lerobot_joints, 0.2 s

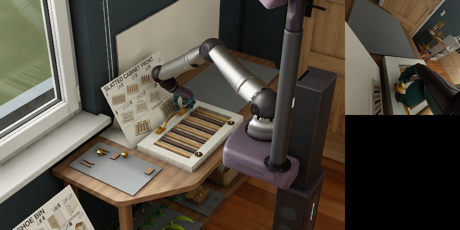R joints 26 79 20 50 124 -78 -44, 594 -282 55, 0 0 -100, -64 -77 0, 30, tips 15 23 124, 24 68 125, 6 68 125, -10 40 58, -22 41 53. Torso joints 745. Base. Camera -540 1453 1382, 47 -69 -55, -83 -56 -1
{"j1.pos": 25.7, "j2.pos": 79.1, "j3.pos": 20.0, "j4.pos": 49.7, "j5.pos": 124.3, "j6.pos": -78.4, "j7.pos": -44.4, "grip.pos": 31, "thumb_x.pos": 15.3, "thumb_y.pos": 23.0, "thumb_z.pos": 124.2, "index_x.pos": 23.8, "index_y.pos": 68.3, "index_z.pos": 125.1, "middle_x.pos": 5.7, "middle_y.pos": 68.1, "middle_z.pos": 124.8, "ring_x.pos": -10.0, "ring_y.pos": 40.3, "ring_z.pos": 58.4, "little_x.pos": -21.7, "little_y.pos": 40.5, "little_z.pos": 53.2, "t1.pos": 745.2, "forward.pos": 0.0, "left.pos": 0.0, "turn_left.pos": 0.0}

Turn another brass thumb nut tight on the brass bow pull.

{"j1.pos": 28.2, "j2.pos": 70.0, "j3.pos": 18.0, "j4.pos": 70.9, "j5.pos": 107.8, "j6.pos": -55.7, "j7.pos": -55.4, "grip.pos": 31, "thumb_x.pos": 15.5, "thumb_y.pos": 24.6, "thumb_z.pos": 124.2, "index_x.pos": 23.8, "index_y.pos": 69.3, "index_z.pos": 125.0, "middle_x.pos": 5.7, "middle_y.pos": 68.8, "middle_z.pos": 124.7, "ring_x.pos": -10.0, "ring_y.pos": 40.6, "ring_z.pos": 62.0, "little_x.pos": -20.7, "little_y.pos": 39.1, "little_z.pos": 57.0, "t1.pos": 745.2, "forward.pos": 0.1, "left.pos": -0.1, "turn_left.pos": 0.0}
